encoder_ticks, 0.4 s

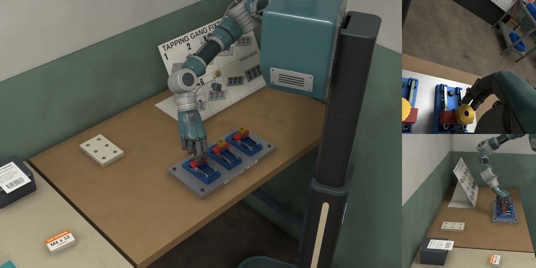R joints 51 35 -93 102 91 -54 -73, 307 20 85, -2 4 -100, -62 78 4, 36, tips 15 22 124, 24 72 125, 6 72 126, -10 40 66, -21 39 60. Torso joints 862. Base. Camera -168 1181 1159, 29 -73 -62, -93 -37 0
2632,2448,985,3211,3085,1429,1221,36,15,22,124,24,72,125,6,72,126,-10,40,66,-21,39,60,862,0,0,2048

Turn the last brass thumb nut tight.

2719,2240,907,3051,3154,1086,763,35,15,22,124,24,72,125,6,72,126,-10,40,66,-21,39,60,862,0,0,2048
